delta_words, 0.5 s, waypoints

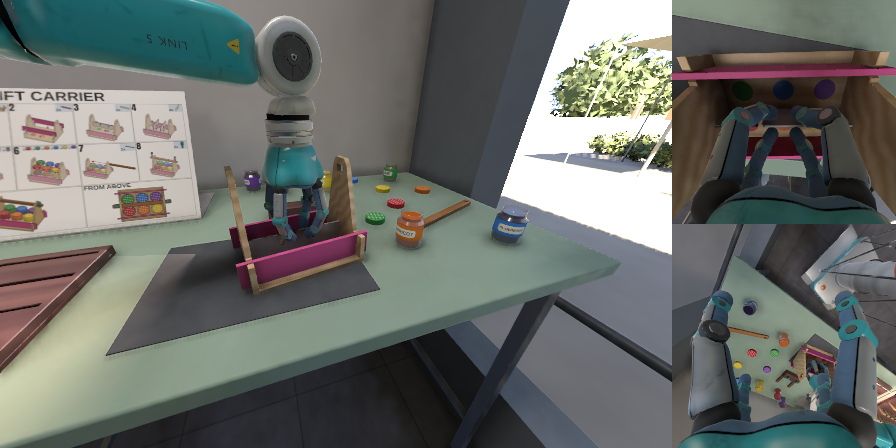R 276 -117 236, 0 100 0, -99 0 -14, 126, tips 0 -73 123, 72 0 123, 0 72 123, -72 0 123. L -61 167 311, -1 100 1, 32 0 95, 24, tips 0 18 123, 19 0 124, 0 -19 123, -18 0 123. Base. Head -8 27. Camera 199, 0 46 89, 100 0 0

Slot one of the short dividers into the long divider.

L left 28 up 108 near 17 ccw 12 close 12t500494498i491500496m500509496r509500496 B500500500
